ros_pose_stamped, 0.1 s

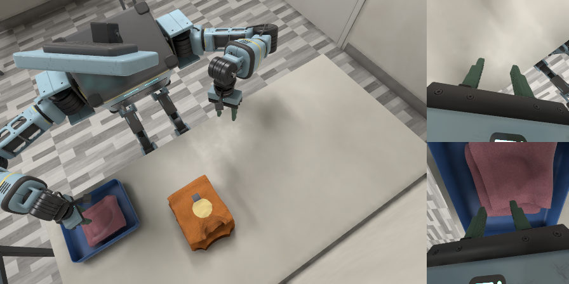R 452 -413 71, -1 1 -100, 99 13 -1, 44. L 442 233 188, 17 -7 -98, -82 -56 -11, 50. Base. Camera 866 -23 999, -40 17 -90, 52 85 -7
right_pose: {position: {x: 0.4519, y: -0.4125, z: 0.0710}, orientation: {x: -0.659, y: -0.752, z: -0.002, w: 0.007}}
right_gripper: {position: 0.0443}
left_pose: {position: {x: 0.4416, y: 0.2331, z: 0.1880}, orientation: {x: -0.877, y: 0.471, z: -0.092, w: 0.012}}
left_gripper: {position: 0.0503}
base: {forward: 0.0000, left: 0.0000, turn_left: 0.000}

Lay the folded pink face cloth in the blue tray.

right_pose: {position: {x: 0.4514, y: -0.4147, z: 0.0690}, orientation: {x: -0.648, y: -0.761, z: -0.001, w: 0.007}}
left_pose: {position: {x: 0.4419, y: 0.2330, z: 0.1880}, orientation: {x: -0.877, y: 0.471, z: -0.092, w: 0.012}}
base: {forward: 0.0000, left: 0.0001, turn_left: 0.000}
